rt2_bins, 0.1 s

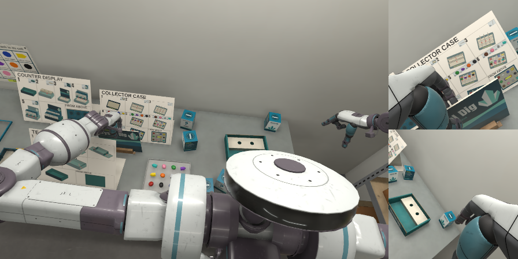R 503 -475 414, 0 0 -100, 87 49 0, 78, tips 21 -11 153, 22 121 155, 9 54 93. L 508 571 209, 0 -1 -100, -100 -1 0, 27, tips 22 -34 153, 30 -83 155, 6 -81 154. Base. Camera -183 210 1269, 58 -3 -81, 8 -99 9

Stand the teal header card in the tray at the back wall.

0 128 128 128 128 128 128 86 128 128 128 128 128 128 128 128 128 128 128 127 128 128 128 210 128 128 128 128 129 128 128 128 128 128 128 128
